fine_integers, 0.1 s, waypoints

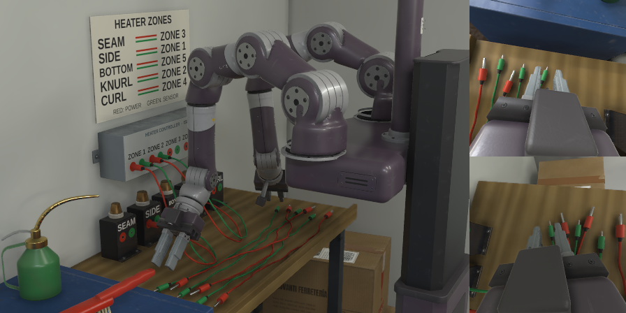R 412 -296 54, 24 -66 -71, -94 -34 0, 28. L 388 270 63, -2 71 -70, 100 1 -1, 28. Base. Camera -485 1351 680, 52 -82 -26, -85 -53 -1
41183,-29580,5353,20993,-14707,8566,2823,38763,27040,6255,-17417,-17564,-7170,2808,0,0,0

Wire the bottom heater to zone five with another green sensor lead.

41184,-29734,5013,20789,-14915,8484,2823,38754,27307,5124,-17141,-17871,-7018,2807,-11,28,-2
